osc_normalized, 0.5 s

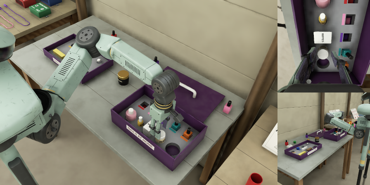R 581 -246 87, 1 0 -100, 100 5 1, 47. Base. Camera 96 -632 914, 48 51 -71, 73 -68 1

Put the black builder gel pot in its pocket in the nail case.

[0.207, 0.608, 0.114, 0.000, 0.000, 0.000, -0.23, 0.000, 0.000, 0.000]
